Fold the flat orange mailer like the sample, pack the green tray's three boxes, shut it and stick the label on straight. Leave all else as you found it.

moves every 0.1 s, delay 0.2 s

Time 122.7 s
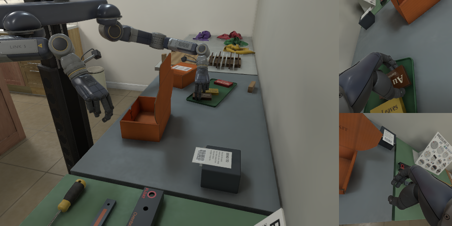C529 R442591416500600500582500443028t515525624i524568625m506569625r490541566l478539560e346538403 L536628536500600500512500599053t515489625i523421625m507421626r490460560l479460554e480571605

L499493500
L499480500r500499499l500499498
L499465501e503483504
L499451501e504475505
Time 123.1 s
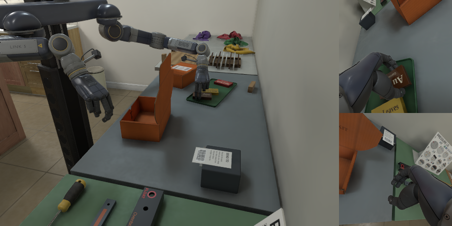C529 R443591416500600500582500443028t515525624i524568625m506569625r490541566l478539560e346538403 L536625536499600500512500599053t515489625i523421625m507421626r490459557l478459552e480570606

L492449500500498500500r500499499e500475509
L481458499500496500500e492482515
L467473498500492500500e483490522
L454487497500488500500e474494529
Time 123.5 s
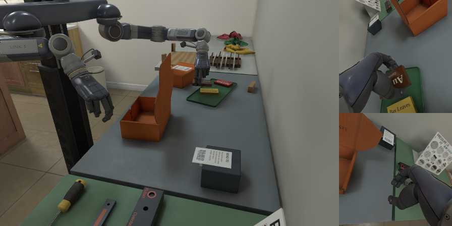C529 R443591416500600500582500443028t515525624i524568625m506569625r490541566l478539560e346538403 L534607536500600500510500600053t515489625i523421625m507421626r490458556l478459551e480562609

L445496497500485500500
L441499496500485500500
L442499494499485500500e469494523
L445500491499485501500e475489518
